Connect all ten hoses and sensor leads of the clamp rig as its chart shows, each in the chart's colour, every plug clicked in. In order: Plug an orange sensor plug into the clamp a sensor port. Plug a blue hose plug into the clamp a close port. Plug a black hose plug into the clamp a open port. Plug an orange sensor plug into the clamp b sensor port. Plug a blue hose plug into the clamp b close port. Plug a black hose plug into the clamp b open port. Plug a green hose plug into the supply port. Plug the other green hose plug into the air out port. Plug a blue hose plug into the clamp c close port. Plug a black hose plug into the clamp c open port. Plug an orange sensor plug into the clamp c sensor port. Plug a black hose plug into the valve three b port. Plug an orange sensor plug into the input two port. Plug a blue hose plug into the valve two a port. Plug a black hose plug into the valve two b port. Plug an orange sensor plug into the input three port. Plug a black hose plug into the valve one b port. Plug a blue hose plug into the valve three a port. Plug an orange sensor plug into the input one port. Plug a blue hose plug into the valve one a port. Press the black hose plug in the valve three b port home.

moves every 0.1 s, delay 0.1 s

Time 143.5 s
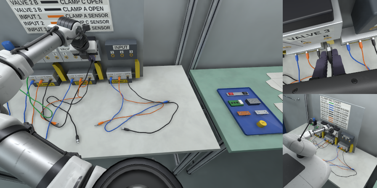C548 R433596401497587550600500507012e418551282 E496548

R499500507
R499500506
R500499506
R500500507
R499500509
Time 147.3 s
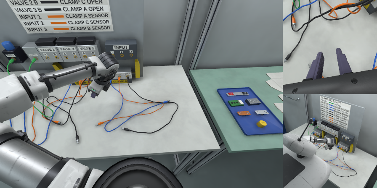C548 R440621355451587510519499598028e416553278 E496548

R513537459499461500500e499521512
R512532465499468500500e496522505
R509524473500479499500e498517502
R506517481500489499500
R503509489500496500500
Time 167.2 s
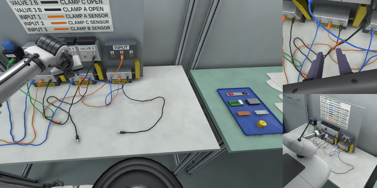C548 R421601366471584546584500554028e409559254 E496548

R546531463498476498500e503490508
R546531463499476498500e503494515
R546530462499476499500e504497524
R547530462498476499500e505500532
R547530462498476499500e506503538
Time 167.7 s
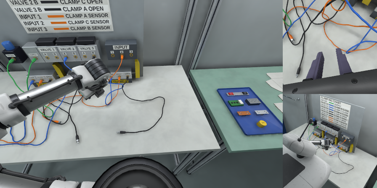C548 R441614350458585532559500581028e410556259 E496548

R547530462498475498500e508509544
R547531462499475498500e513503548
R546531463499476499500e518497551
R544530464499478499500e520502550
R539528469499481499500e520502545
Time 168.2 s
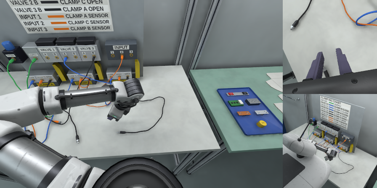C548 R464630331450586511522500598028e415557280 E496548

R532525474499485499500e520502538
R523520481499491499500e515504527
R516514487
R508508494
R503503498500499500500
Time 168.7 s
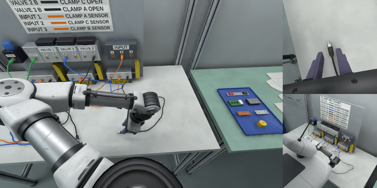C548 R477640321450587502504500600028e423559297 E496548

hold
hold
R496505501
R492511501500499500500
R490516501
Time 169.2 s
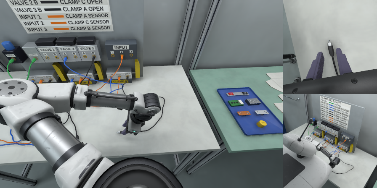C548 R476642321450586501503500600028e424560298 E496548

R491517501500498500500
R494515500
R497511500
R499506500
hold
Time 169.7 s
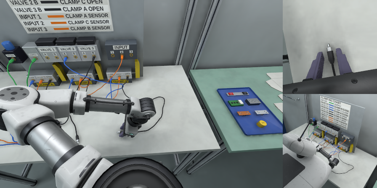C548 R473649321450586500501500600028e422565297 E496548

hold
R500500500500500500472
hold
hold
hold
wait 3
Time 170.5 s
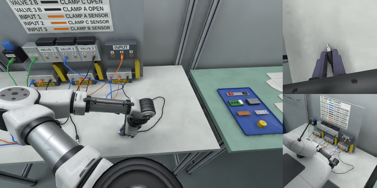C548 R473649321450586500501500600012e422565297 E496548

hold
R500498500
R499490501
R497479503500501500500e498482492
R490465509500506500500
R482456516500513500500
R472454526500520500500
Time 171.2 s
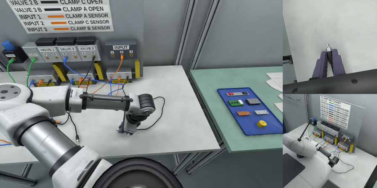C548 R471641322450586502504500600012e421559293 E496548

R465458535501524500500
R459463541501526500500e483493447
R456467543501527500500e483506450
R455470543501527501500
R455471543501527501500
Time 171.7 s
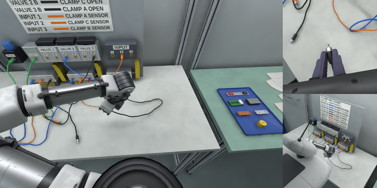C548 R454621339455587521542500591012e413551269 E496548

R455472544501528501500
R455473544501528500500e496506478
R456473543501527500500e497507487
R456473543501527500500e497510496
R457474544501527501500e497513506
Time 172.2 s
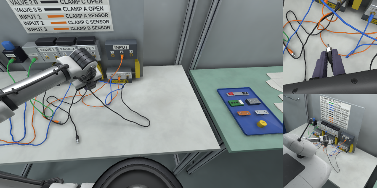C548 R432606361470587539579500562012e410553256 E496548

R458476546501527501500e498514515
R461480548500527501500e501513528
R466485550500526500500e503516537
R475494548500520500500e506515543
R484502544501514500500e508513542
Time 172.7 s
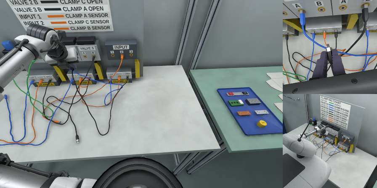C548 R410594386492587549599499516012e411561270 E496548

R493506535500508501500e509509533
R498507526e508506524
R501505514e505502513
Re502501504
R501501501
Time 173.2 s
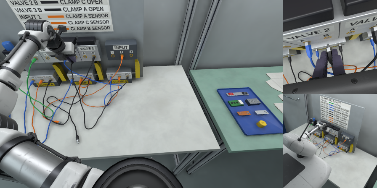C548 R407596399497587550600500507012e414564280 E496548

hold
hold
hold
R501500503
R501499507501500500500
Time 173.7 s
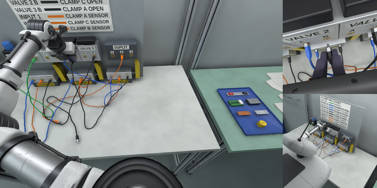C548 R407596399497587550600500507012e414564281 E496548

R500500508
R499500507
R500500506
R500500507
R499500509
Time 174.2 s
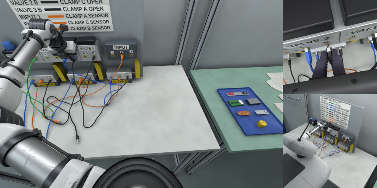C548 R407596402497586550600500506012e415564284 E496548

R499500510
R499501512
R498501514503500501500
R499502512
hold
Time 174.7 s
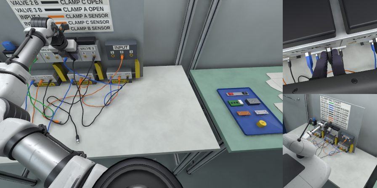C548 R407596405497587549600500506012e416565288 E496548

hold
hold
R499501504e498498495
R500501499
R500501498
hold
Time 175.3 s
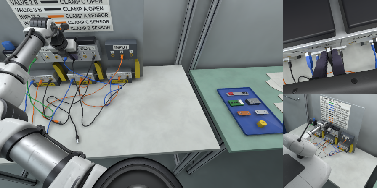C548 R407596404497586551600500506012e416563286 E496548

hold
R500501499500500500516
hold
hold
hold
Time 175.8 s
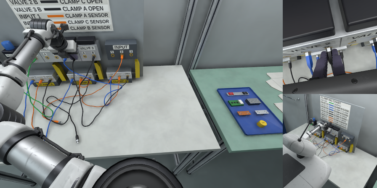C548 R407596404496585552600500506012e415564285 E496548

hold
hold
R500499499
R501493492
R501487482500501500500
R500483467500508500500
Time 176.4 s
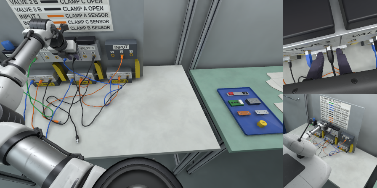C548 R408595402496585552600500506028e414563281 E496548

R498488455499517499500e486504461
R494504449499530499500e486516459
R490522449499539500500
R488536452499544500500
R487541456499546499500
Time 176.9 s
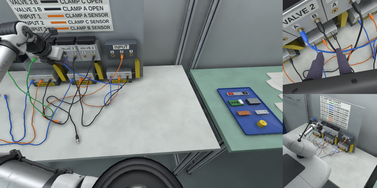C548 R405594382514586549596501471028e409568267 E496548

R486544457499546499500e499530499
R485546457499546500500e501522504
R484546457500546500500e502517509
R484546457500546500500e503515513
R483545457499545501500e504512514
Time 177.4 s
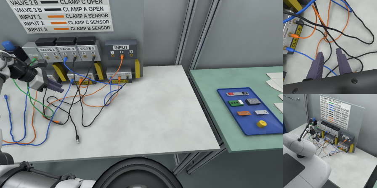C548 R398616360545586524547500412028e408583265 E496548

R483543457499543501500e504509512
R484538461499538500500e503502510
R484533466499532500500e502494506
R487524475500521501500e499491502
R491518482500511501500e499497496
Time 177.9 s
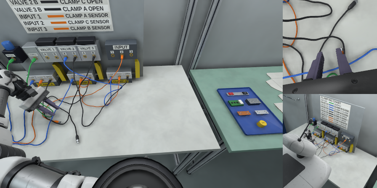C548 R389637339549586488476500403028e410585270 E496548

R495510490e499500495
hold
hold
hold
hold
